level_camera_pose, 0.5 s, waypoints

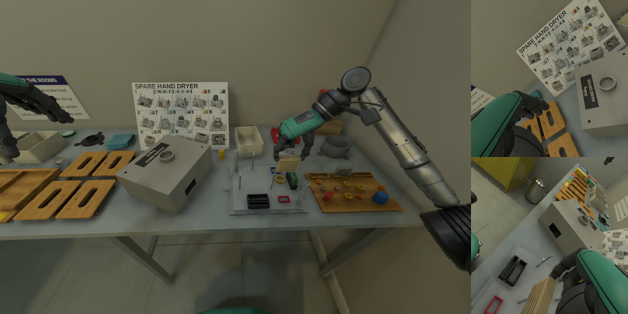R 155 300 339, 1 100 0, -100 1 -4, 39, tips 16 9 124, 14 80 125, 6 44 63, -10 42 56, -22 41 51. L -375 167 260, 0 100 0, 3 0 -100, 96, tips 15 12 123, 21 -106 124, 4 -106 125, -13 -107 122, -28 -104 102. Base. Camera 479, 0 66 75, 100 0 0
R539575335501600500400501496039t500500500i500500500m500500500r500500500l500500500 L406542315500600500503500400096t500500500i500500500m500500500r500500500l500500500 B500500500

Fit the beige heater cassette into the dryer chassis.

R519591326501600500400501496024t501521498i502479496m500501499r499501500
